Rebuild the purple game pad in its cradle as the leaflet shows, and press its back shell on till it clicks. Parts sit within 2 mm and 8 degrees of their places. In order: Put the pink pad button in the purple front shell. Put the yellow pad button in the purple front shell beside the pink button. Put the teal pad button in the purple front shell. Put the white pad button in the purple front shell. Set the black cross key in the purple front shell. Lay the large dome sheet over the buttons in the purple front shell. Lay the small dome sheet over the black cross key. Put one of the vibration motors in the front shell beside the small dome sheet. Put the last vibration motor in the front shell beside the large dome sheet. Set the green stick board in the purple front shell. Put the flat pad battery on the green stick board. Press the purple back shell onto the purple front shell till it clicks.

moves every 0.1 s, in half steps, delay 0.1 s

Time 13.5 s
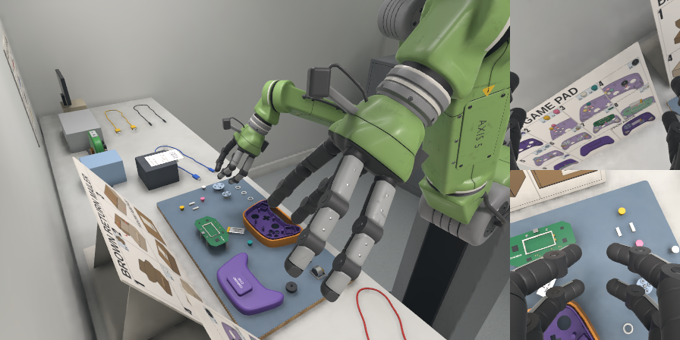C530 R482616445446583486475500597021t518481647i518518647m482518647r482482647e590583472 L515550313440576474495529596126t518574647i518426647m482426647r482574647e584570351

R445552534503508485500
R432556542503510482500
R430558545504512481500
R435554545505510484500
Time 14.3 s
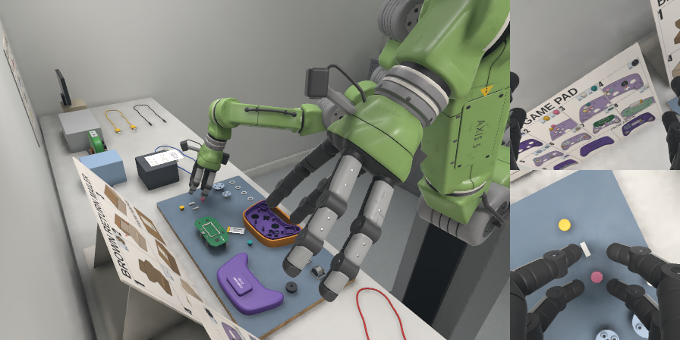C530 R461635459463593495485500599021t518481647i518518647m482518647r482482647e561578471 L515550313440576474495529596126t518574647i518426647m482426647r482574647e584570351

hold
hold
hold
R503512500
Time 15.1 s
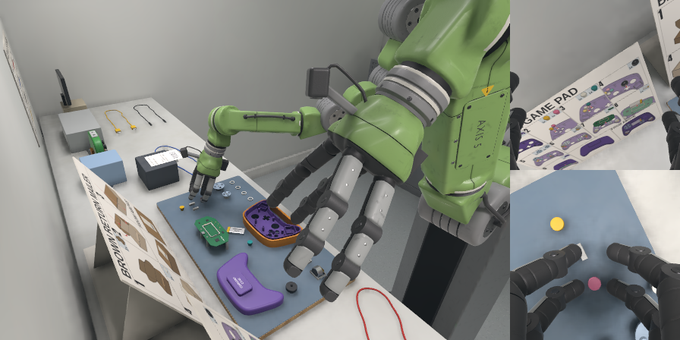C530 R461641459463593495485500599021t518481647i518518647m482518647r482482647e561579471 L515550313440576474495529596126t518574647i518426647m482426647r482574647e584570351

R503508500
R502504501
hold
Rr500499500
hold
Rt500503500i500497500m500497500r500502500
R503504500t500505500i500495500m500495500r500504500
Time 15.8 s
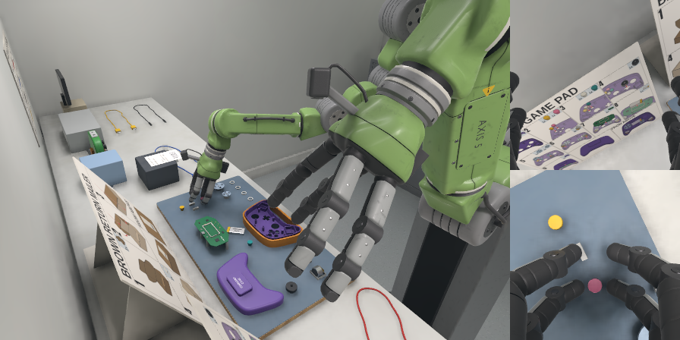C530 R461642459463593495485500599018t518483647i518517647m482518647r482482646e561579471 L515550313440576474495529596126t518574647i518426647m482426647r482574647e584570351

R503506500
Rt500501500i500499500m500498500r500501500
Rt500502499i500496499m500495499r500503499
R504506498t500502499m500495499r500503499
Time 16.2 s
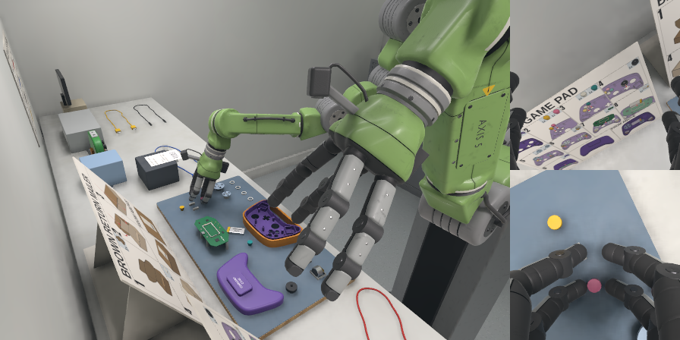C530 R461642459463593495485499599012t518486646i518514647m482517647r482484646e561579471 L515550313440576474495529596126t518574647i518426647m482426647r482574647e584570351

R504504498
R504496498
R505486496t500501500
R511472491500496500500m500497499r500501500
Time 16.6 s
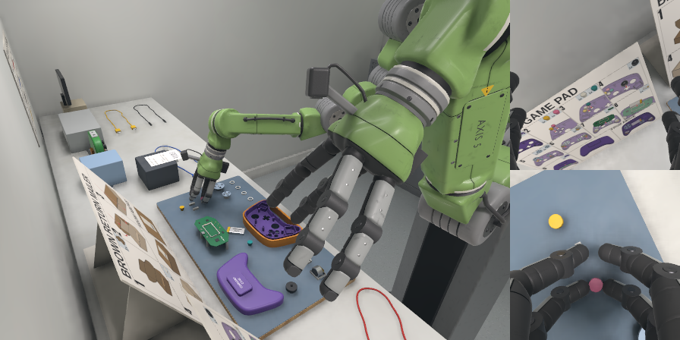C530 R461641458463593495485500599007t518488646i518511646m482514646r482487646e562579471 L515550313440576474495529596126t518574647i518426647m482426647r482574647e584570351

R524462480500488500500t500499501i500502501m500499500r500500501
R544458463500476500500
R564458445498464499500
R581466430498454499500
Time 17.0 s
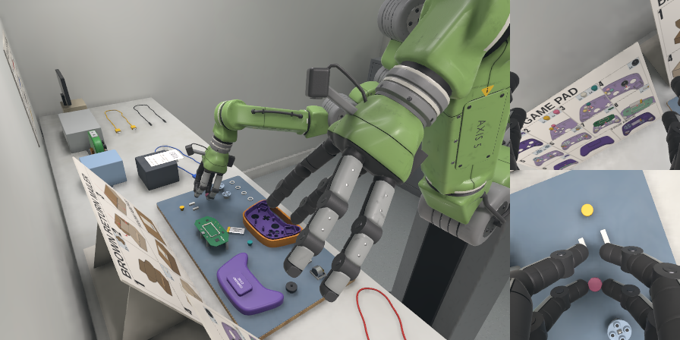C530 R470632450464593489469500595009t518487647i518512647m482514647r482486647e569579470 L515550313440576474495529596126t518574647i518426647m482426647r482574647e584570351

R590472420498448499500i500501500r500501500
R596484416500446500500
R596494416500446500500m500499500r500502500e548512498
R596500416500446497500e543512499
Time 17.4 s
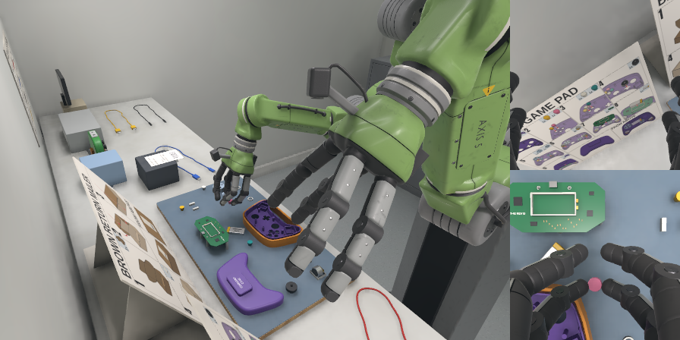C530 R493628430472593475432499573010t518487647i518513647m482514647r482486647e582581469 L515550313440576474495529596126t518574647i518426647m482426647r482574647e584570351

R594502418500446497500
R587514425498450499500m500499500
R576526436498458499500
R555530456500470497500
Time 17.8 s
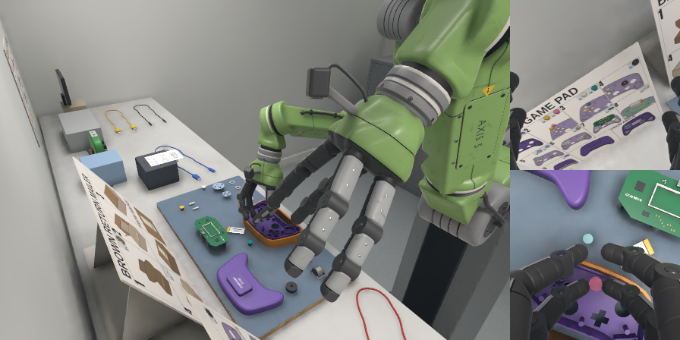C530 R510632414482593468412499547010t518487647i518513647m482514647r482487647e589583470 L515550313440576474495529596126t518574647i518426647m482426647r482574647e584570351

R533526475500482497500r500501499
R515514489498492499500
R507504497m500498499
hold
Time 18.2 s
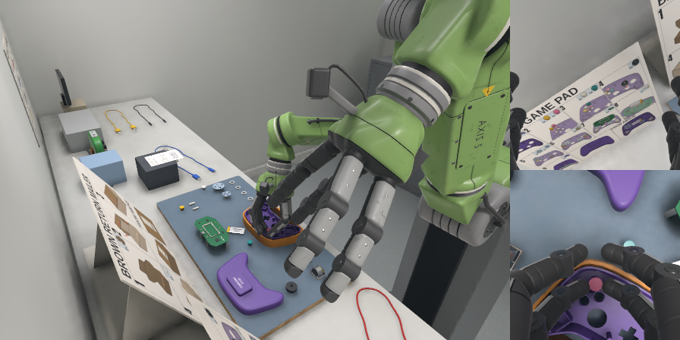C530 R513635412484593466409500542010t518487647i518513647m482514647r482487647e591584470 L515550313440576474495529596126t518574647i518426647m482426647r482574647e583570351

hold
hold
R502508504
R504514505
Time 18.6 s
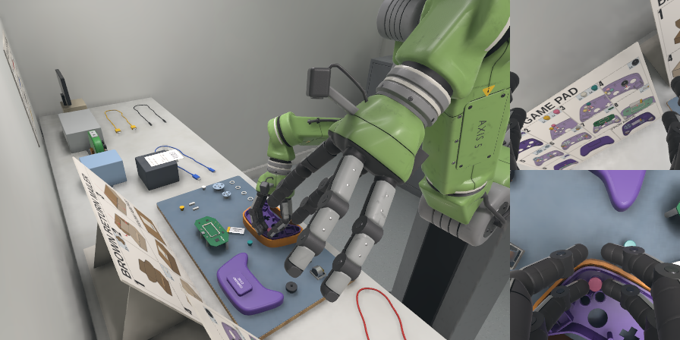C530 R513636412485593466409500542010t518487647i518513647m482513647r482486647e591584470 L515550313440576474495529596126t518574647i518426647m482426647r482574647e584570351

R502512504498498499500
R500508503
R502504501500500500500
R503502502
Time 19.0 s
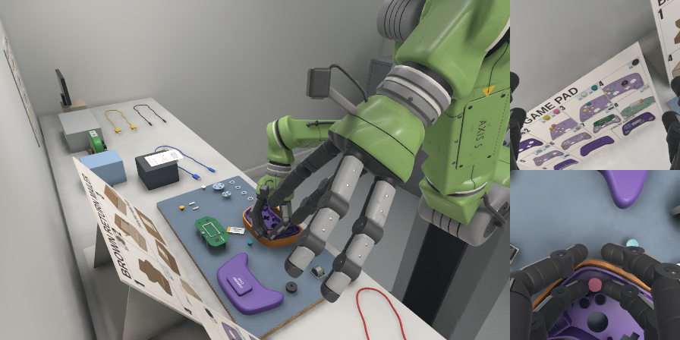C530 R513637412485593466409500541010t518487647i518513647m482513646r482486647e591584470 L515550313440576474495529596126t518574647i518426647m482426647r482574647e584570351

Rr500502499
Rm500499500
hold
Rr500502500
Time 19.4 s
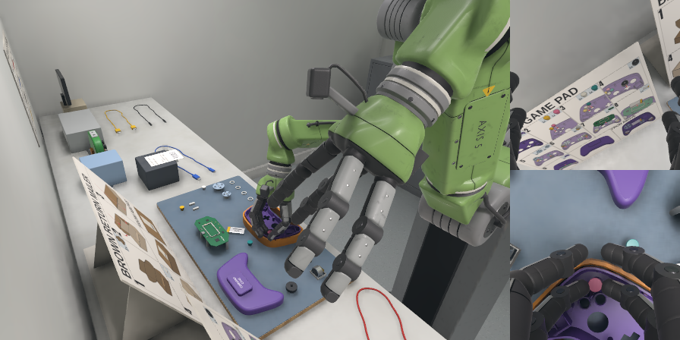C530 R513637412485593466409500541010t518487647i518513647m482513646r482487646e591584470 L515550313440576474495529596126t518574647i518426647m482426647r482574647e584570351

hold
Rm500499500
R502502504
R501504506r500501500
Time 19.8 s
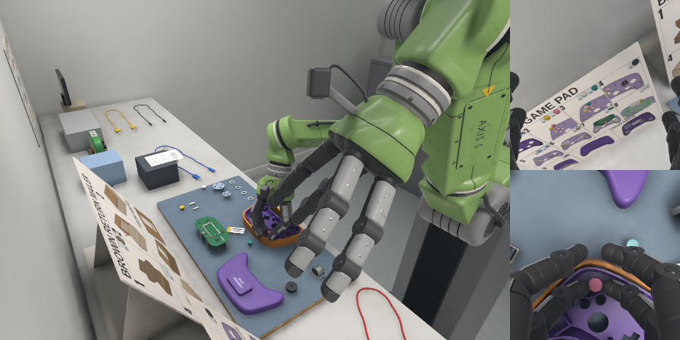C530 R513637412485593466409500541010t518487647i518513647m482513647r482487647e591584470 L515550313440576474495529596126t518574647i518426647m482426647r482574647e584570351

R501504506500502500500
hold
hold
hold
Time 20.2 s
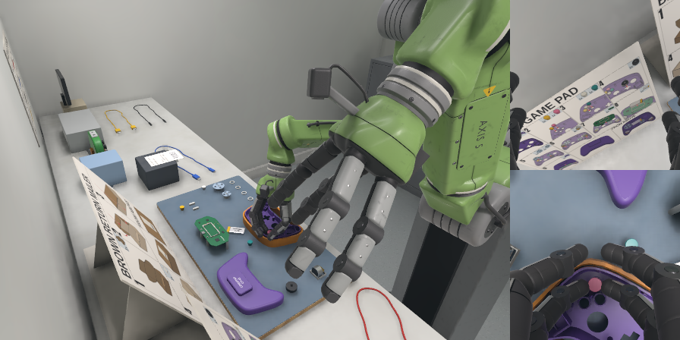C530 R513637413485593466409500542010t518487647i518513647m482513646r482487647e591584470 L515550313440576474495529596126t518574647i518426647m482426647r482574647e584570351

R501504506
R501504506500502500500
R501506506
Rr500502499
hold
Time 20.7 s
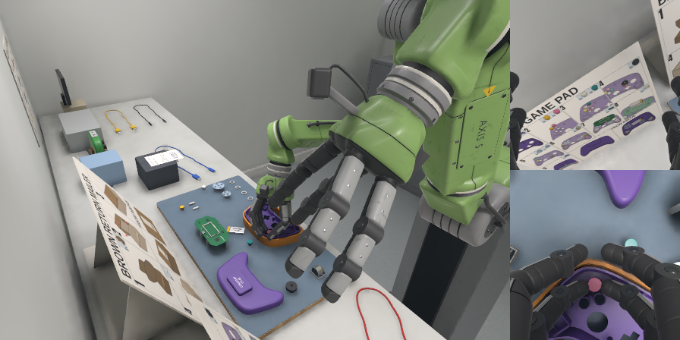C530 R513637413484593466409500542010t518487647i518513647m482513646r482486647e591584470 L515550313440576474495529596126t518574647i518426647m482426647r482574647e584570351

Rm500501501
R502504504
R503498502
R504494501
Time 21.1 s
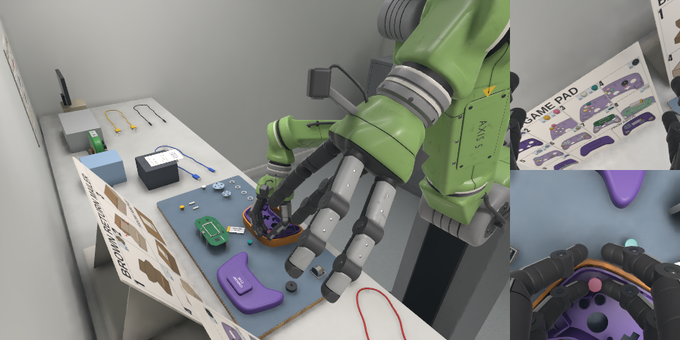C530 R513637413484593467409500542010t518487647i518513647m482514647r482487646e591584470 L515550313440576474495529596126t518574647i518426647m482426647r482574647e583570351

R503494502r500502500
Rm500500499
hold
R502498501m500499499
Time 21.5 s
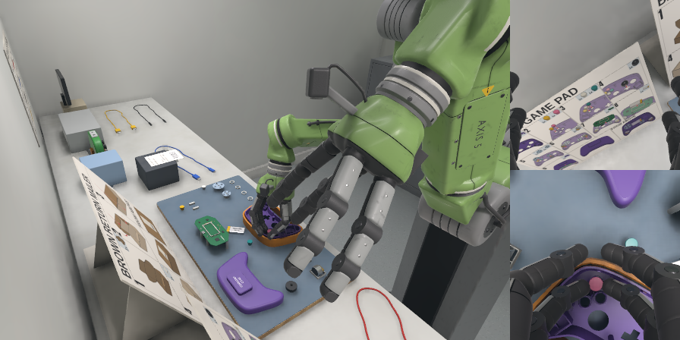C530 R513636413484593466409500542010t518487647i518513647m482514647r482487647e591584470 L515550313440576474495529596126t518574647i518426647m482426647r482574647e584570351

hold
R502498501500496500500
R502500501499486502500r500501500
R502502504497476500500m500498499
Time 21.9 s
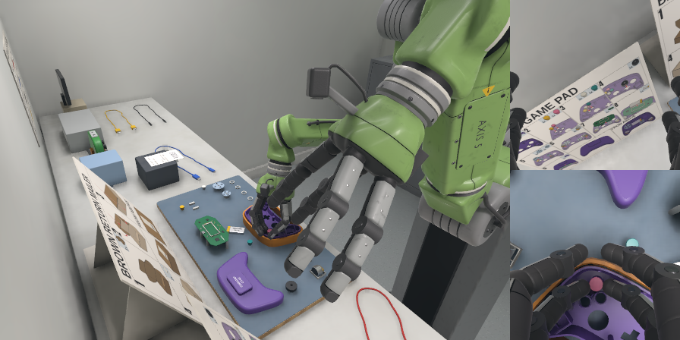C530 R514637413486593465407500536010t518487647i518513647m482514647r482487647e591584470 L515550313440576474495529596126t518574647i518426647m482426647r482574647e584570351

R502502504498482499500
R503500502
hold
Rm500498500r500501499
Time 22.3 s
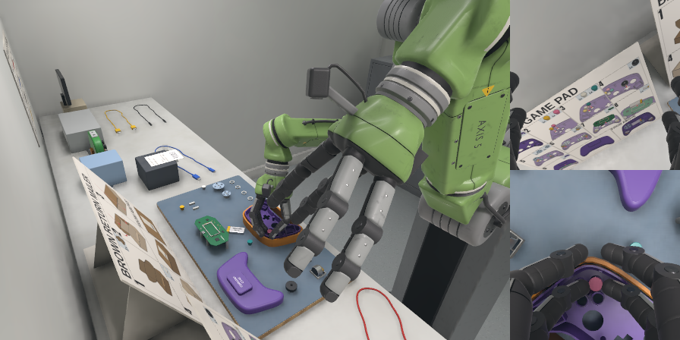C530 R514637413489593464405500531010t518487647i518513647m482514646r482487647e590584470 L515550313440576474495529596126t518574647i518426647m482426647r482574647e584570351

hold
hold
hold
hold
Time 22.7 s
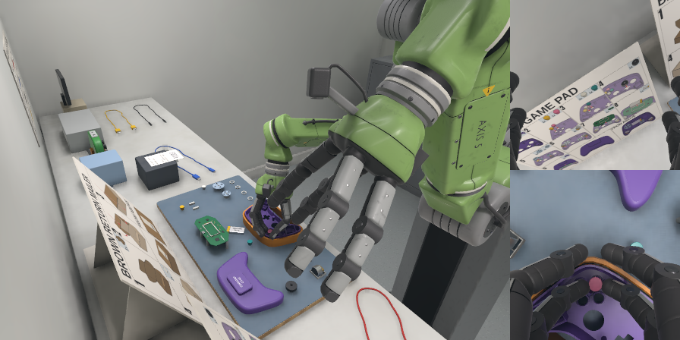C530 R514637413489593464405500531010t518487647i518513647m482513647r482487646e590584470 L515550313440576474495529596126t518574647i518426647m482426647r482574647e584570351

R500500503
Rm500498499r500501500
hold
hold
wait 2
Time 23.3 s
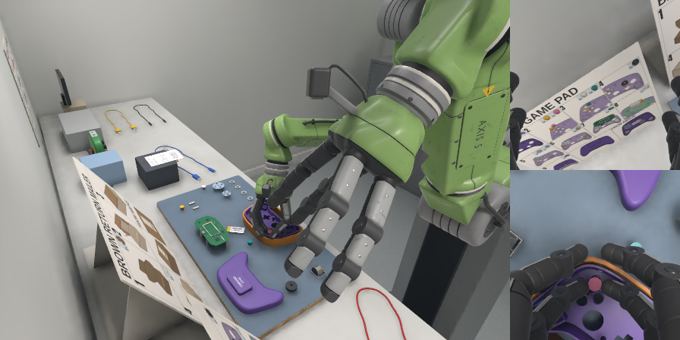C530 R514637413489593464405500531010t518487647i518513647m482513646r482486647e590584470 L515550313440576474495529596126t518574647i518426647m482426647r482574647e584570351

Rt500496500i500504500m500503500r500497500
Rm500504500
Rm500505500r500496499
Rr500498500
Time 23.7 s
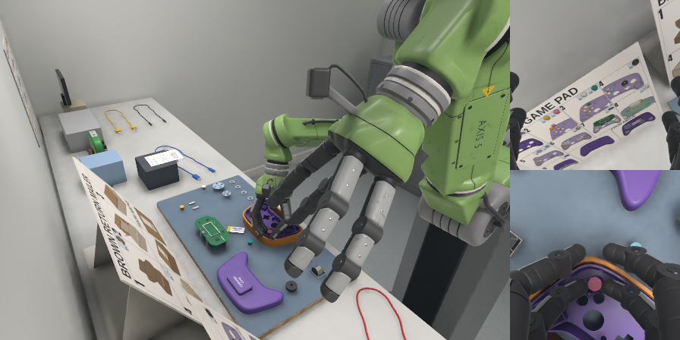C530 R514637413489593464405500531017t518484647i518516647m482515646r482484647e590584470 L515550313440576474495529596126t518574647i518426647m482426647r482574647e584570351

hold
hold
hold
hold
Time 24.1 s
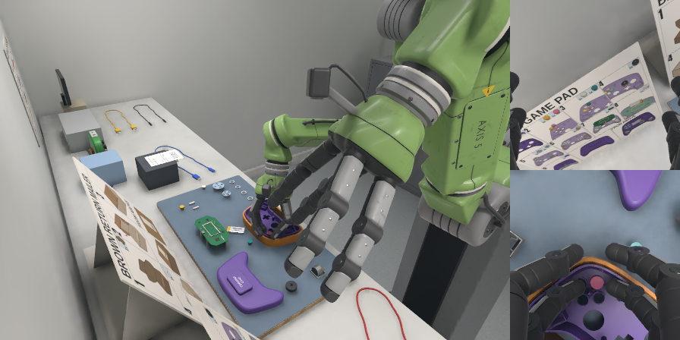C530 R514637413489593464405500531018t518483647i518517647m482518646r482482647e590584470 L515550313440576474495529596126t518574647i518426647m482426647r482574647e584570351

hold
Rm500499500
hold
hold
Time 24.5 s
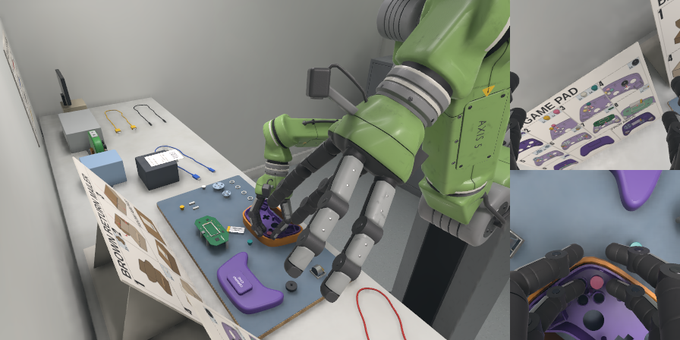C530 R514637413489593464405500531018t518483647i518517647m482517646r482482647e590584470 L515550313440576474495529596126t518574647i518426647m482426647r482574647e584570351

hold
R502490501t500498500i500501500m500502500r500499500
R500480503
R491470509499504502500
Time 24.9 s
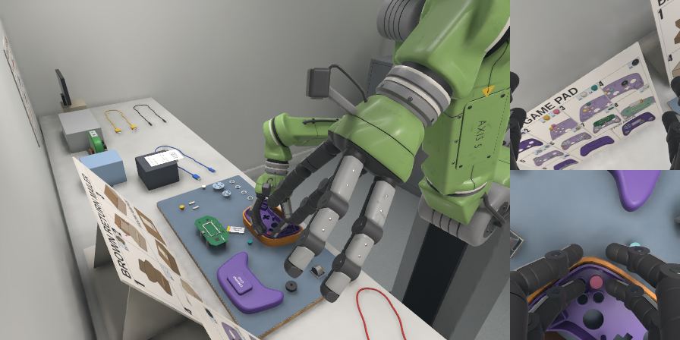C530 R514635413489593464405500531020t518482647i518518647m482518646r482482647e590584470 L515550313440576474495529596126t518574647i518426647m482426647r482574647e584570351

R477464515496510502500i500501500
R454466526493522503500
R434472536492532504500
R419484547488538506500
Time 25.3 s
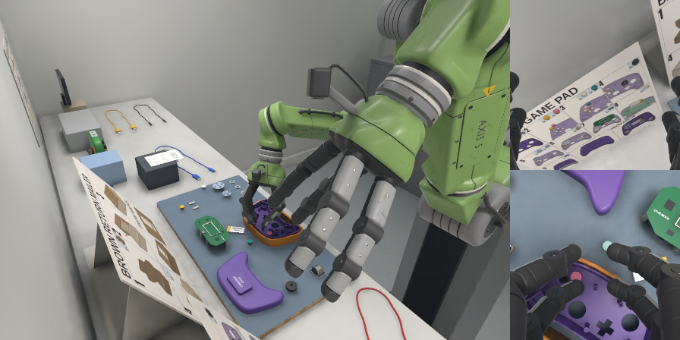C530 R502628419479590462412500548021t518481647i518519647m482519646r482481647e587582470 L515550313440576474495529596126t518574647i518426647m482426647r482574647e584570351

R407494553487542508500
R402496557487546511500
R403498555489548512500
R406498555491546513500
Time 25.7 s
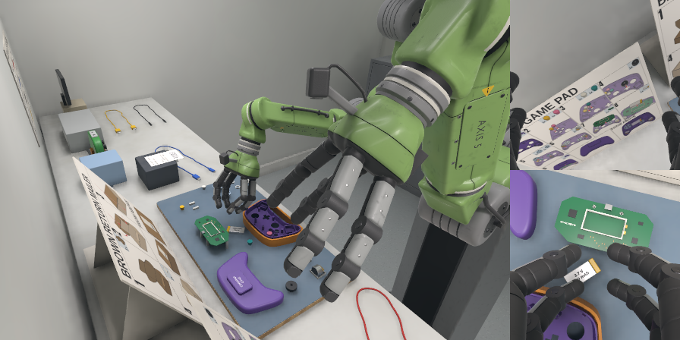C530 R480627431461585464433501574022t518481647i518519647m482519646r482481647e580583470 L515550313440576474495529596126t518574647i518426647m482426647r482574647e584570351

R404498557492546514500
R404498554491548516500
R405500552493546517500
R416512548497542515500
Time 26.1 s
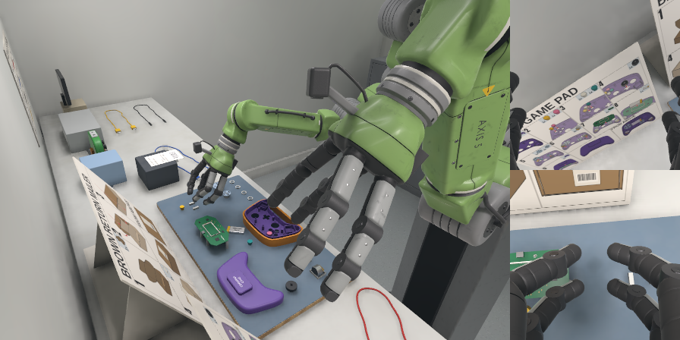C530 R461627441445579473457501590022t518481647i518519647m482519646r482481647e572582471 L515550313440576474495529596126t518574647i518426647m482426647r482574647e584570351

R428526541498536513500
R450530528497526510500
R473526517500516507500
R490516507499508504500
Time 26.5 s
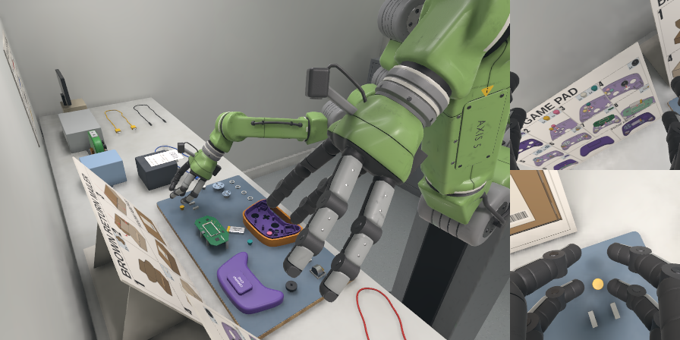C530 R448633448436575484476500597022t518481647i518519647m482519646r482481647e566583470 L515550313440576474495529596126t518574647i518426647m482426647r482574647e584570351

hold
R502498501
hold
R502500501
R501504498
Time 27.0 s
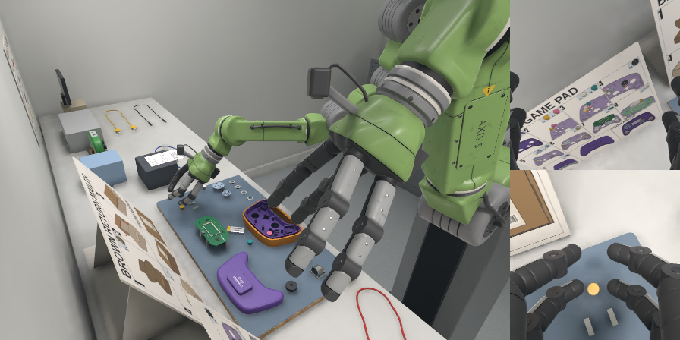C530 R448634449435574484477501597022t518481647i518519647m482519646r482481647e565583470 L515550313440576474495529596126t518574647i518426647m482426647r482574647e584570351

R502510497
R502518497
R501524496
R501524498
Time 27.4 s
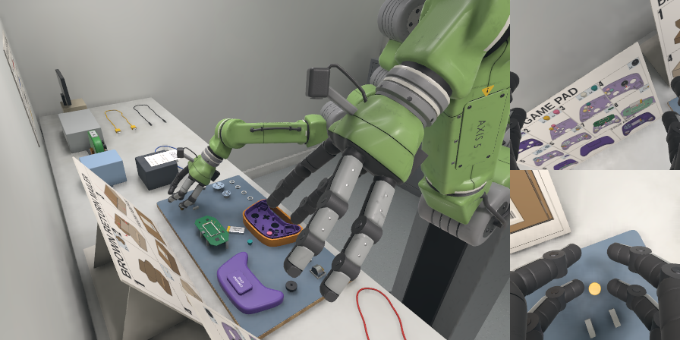C530 R448637448435574484477501597022t518481647i518519647m482519646r482481647e565584470 L515550313440576474495529596126t518574647i518426647m482426647r482574647e584570351

R503520500
hold
R502502501
hold
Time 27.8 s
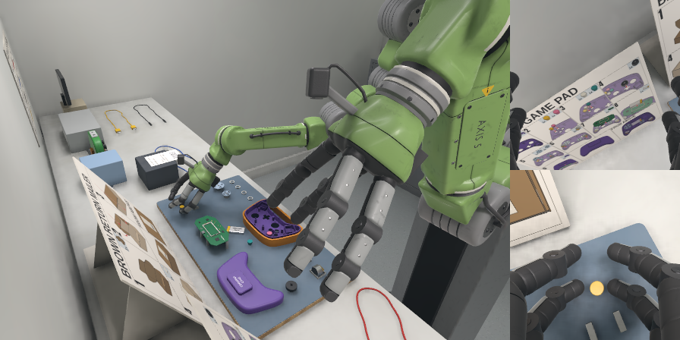C530 R448641447435574484477501597022t518481647i518519647m482519646r482481647e565584469 L515550313440576474495529596126t518574647i518426647m482426647r482574647e584570351

hold
R503498502t500503500i500497500m500498500r500503500
R505498504t500505500i500495500m500496500r500505500
Rt500505500i500495500m500496500
Rt500501500i500499500m500498500r500501500
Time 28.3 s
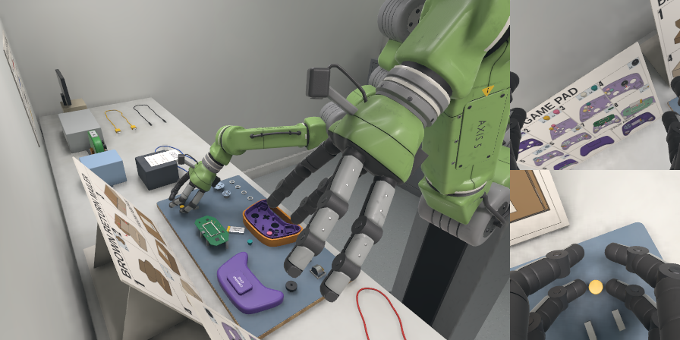C530 R448640448435574484477501597013t518486647i518514647m482516646r482486647e565584470 L515550313440576474495529596126t518574647i518426647m482426647r482574647e584570351

Rt500503499i500496498m500497499r500504498
R502498501t500501500i500499500m500498500r500501500
R502490501
R503480500
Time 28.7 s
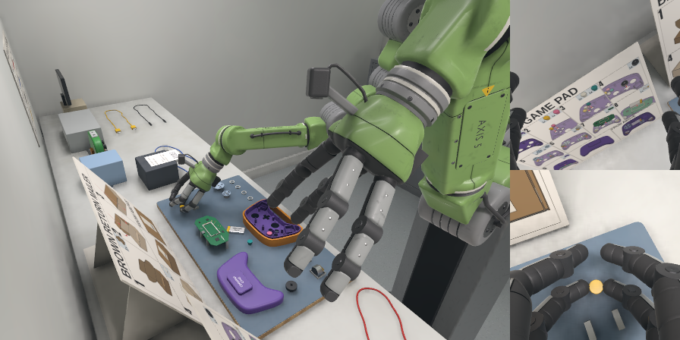C530 R448640448435574484477501597010t518487646i518513647m482514646r482486647e565584470 L515550313440576474495529596126t518574647i518426647m482426647r482574647e584570351

R511468495500494500500
R524462490500486500500
R543460482500474500500
R561460470500462500500e539510508
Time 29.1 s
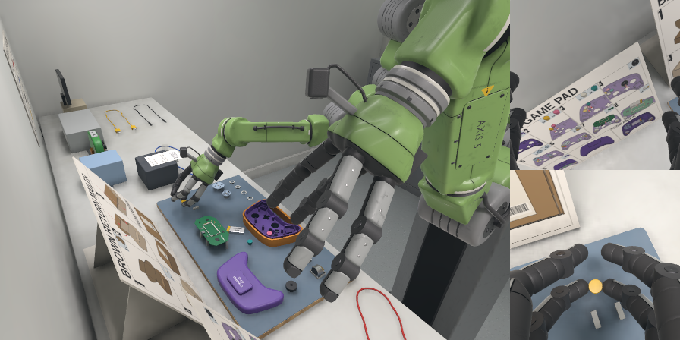C530 R453633445437574478467500594011t518487647i518513647m482514647r482486647e570584471 L515550313440576474495529596126t518574647i518426647m482426647r482574647e584570351

R577464462500452500500e543510509
R587472459500444500500e542508511
R591484457500442500500
R592494455500440500500
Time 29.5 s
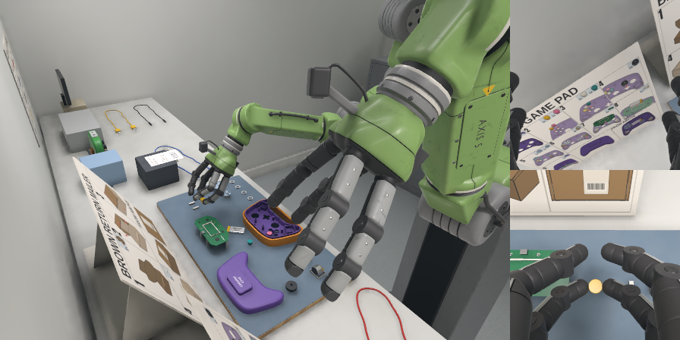C530 R471627436449574456434499575011t518487647i518513647m482514647r482486647e580586473 L515550313440576474495529596126t518574647i518426647m482426647r482574647e584570351

R590498454498440499500
R589500456498440499500
R592502455500440497500r500501499
R592500455500440497500
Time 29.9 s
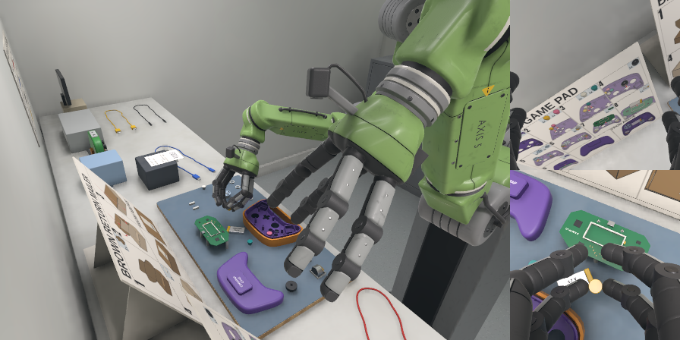C530 R494627424476575438407499536011t518487647i518513647m482514647r482486647e585586473 L515550313440576474495529596126t518574647i518426647m482426647r482574647e584570351

R593500457498440499500r500502499
R591502457498440499500m500499500
R583512461498446499500
R572522466500454497500r500501500
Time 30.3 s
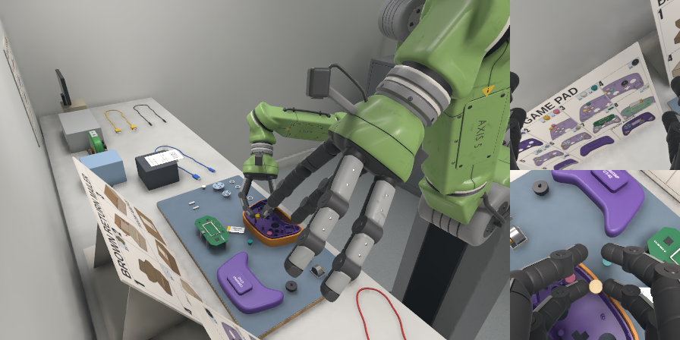C530 R511627416499574433400499500011t518487647i518513647m482514647r482487646e587586473 L515550313440576474495529596126t518574647i518426647m482426647r482574647e584570351

R552526476500466497500m500498500
R532522486500478500500
R516514495
hold
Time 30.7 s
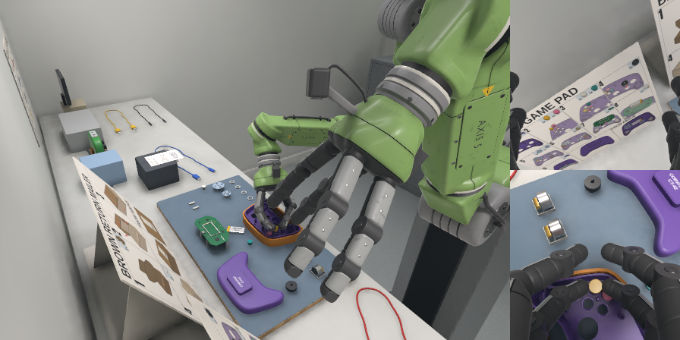C530 R519632413511575434402499482011t518487647i518513647m482514647r482486647e587586472 L515550313440576474495529596126t518574647i518426647m482426647r482574647e584570351

Rm500498499r500502500
hold
R502500501
R500506503
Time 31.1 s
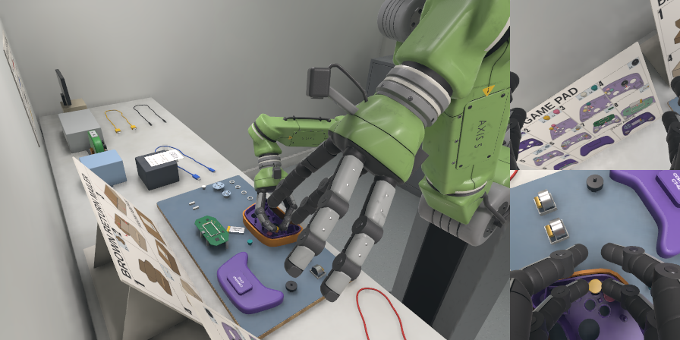C530 R519633413511574434402500482011t518487647i518513647m482513647r482486647e587586472 L515550313440576474495529596126t518574647i518426647m482426647r482574647e584570351

R502512504
R502512504
R502508504r500502499
R502504501
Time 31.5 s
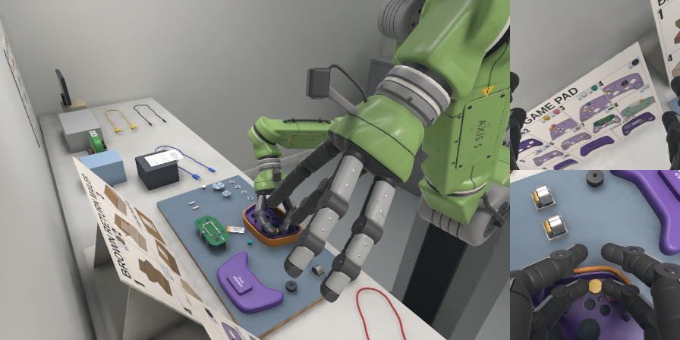C530 R519635413512574434402500482011t518487647i518513647m482513647r482486647e587587472 L515550313440576474495529596126t518574647i518426647m482426647r482574647e584570351

hold
R502500501r500502499
hold
hold
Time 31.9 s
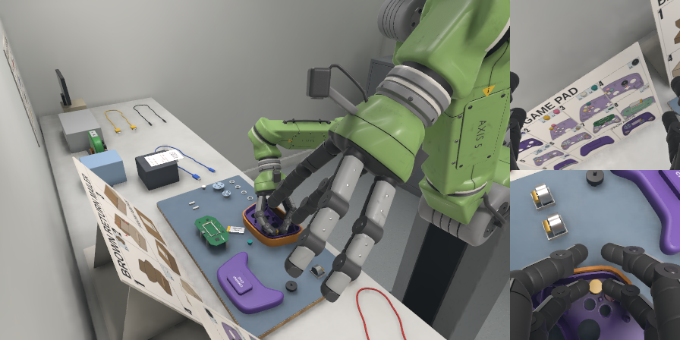C530 R519635413511574434402500482011t518487647i518513647m482514647r482487646e587587472 L515550313440576474495529596126t518574647i518426647m482426647r482574647e584570351

hold
R502500504498498499500
hold
R500500503500500500500
Rm500497499
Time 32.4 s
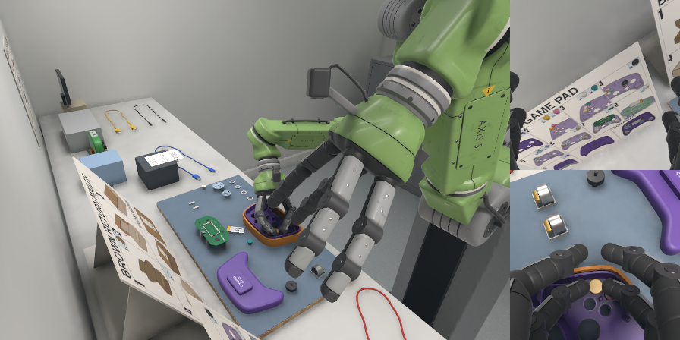C530 R519635413512574434402500482011t518487647i518513647m482514647r482487646e587587472 L515550313440576474495529596126t518574647i518426647m482426647r482574647e584570351

hold
hold
Rt500497500i500503500m500500499r500499500
Rt500496500i500504500m500502499r500497500
